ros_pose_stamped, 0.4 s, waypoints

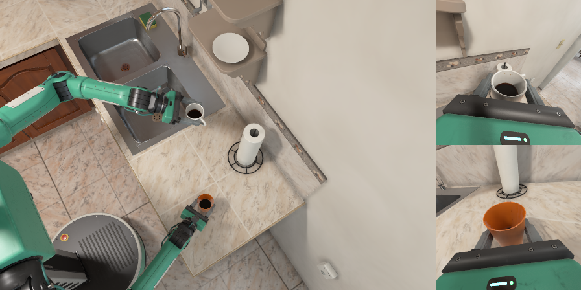R 669 -185 55, 86 39 -33, 41 -91 0, 63. L 761 40 440, 76 -55 -34, -58 -81 1, 68. Camera 471 -452 1519, 25 30 -92, 84 -54 5
right_pose: {position: {x: 0.6685, y: -0.1850, z: 0.0552}, orientation: {x: -0.798, y: -0.170, z: -0.565, w: 0.122}}
right_gripper: {position: 0.0629}
left_pose: {position: {x: 0.7608, y: 0.0398, z: 0.4399}, orientation: {x: 0.782, y: -0.248, z: 0.544, w: 0.178}}
left_gripper: {position: 0.0677}

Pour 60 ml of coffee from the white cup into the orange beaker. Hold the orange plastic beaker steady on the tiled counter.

right_pose: {position: {x: 0.6683, y: -0.1848, z: 0.0532}, orientation: {x: -0.799, y: -0.168, z: -0.563, w: 0.124}}
right_gripper: {position: 0.0547}
left_pose: {position: {x: 0.8013, y: 0.0975, z: 0.5154}, orientation: {x: 0.792, y: -0.196, z: 0.560, w: 0.144}}
left_gripper: {position: 0.0617}
